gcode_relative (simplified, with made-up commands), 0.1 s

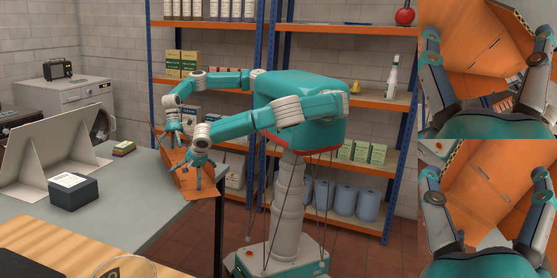R 529 -169 844, 2 38 -93, 100 -8 -1, 126, tips 0 -86 115, 84 0 116, 0 88 113, -82 0 117. L 549 107 855, -3 -56 -83, 100 -6 0, 126, tips 0 88 114, 88 0 114, 0 -87 114, -87 0 114. Base. Camera 976 1266 1424, -37 -87 -34, -92 39 2

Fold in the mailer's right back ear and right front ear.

T1 G91 G1 X-0.3 Y-0.2 Z1.1
T1 M100 (index) -4.8 0.0 2.2
T1 M100 (middle) 0.0 2.2 -2.2
T1 M100 (ring) 2.1 0.0 0.1
